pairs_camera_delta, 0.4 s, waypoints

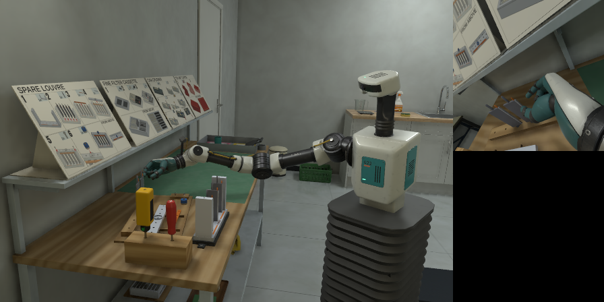R -319 99 1436, -34 50 -80, -94 -11 33, 11, tips 15 29 124, 15 65 126, 7 43 74, -10 41 64, -22 39 58. Base. Camera 580, 2 -97 -23

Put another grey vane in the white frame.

position x=-15 y=+22 z=-33 rotation rx=+0.0 ry=-0.1 rz=-0.2 grip=+1 thumb thumb_x=+0 thumb_y=+0 thumb_z=+0 index index_x=+0 index_y=+0 index_z=+0 middle middle_x=+0 middle_y=+0 middle_z=+0 ring ring_x=+0 ring_y=-1 ring_z=+1 little little_x=+1 little_y=+0 little_z=+2 | base forward=+0 left=+0 turn_left=+0.0
